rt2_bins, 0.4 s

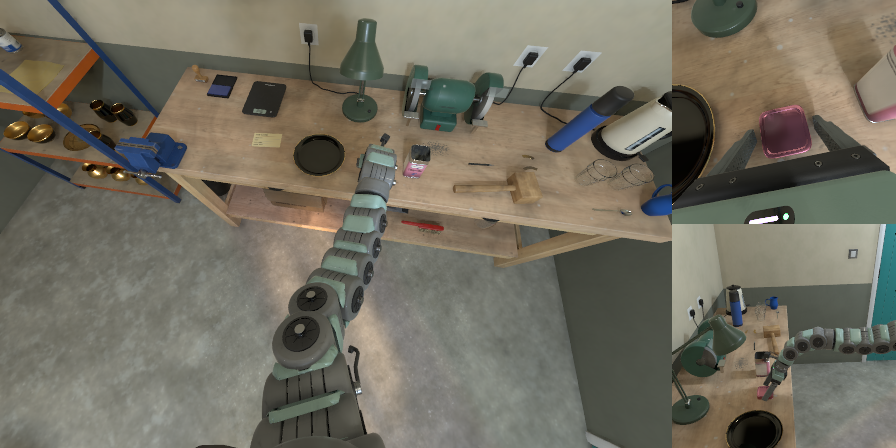R 853 -50 901, 50 0 -87, 0 -100 0, 96. Camera 275 9 1685, 36 6 -93, 16 -99 0

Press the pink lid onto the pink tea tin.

0 129 128 127 128 128 128 97
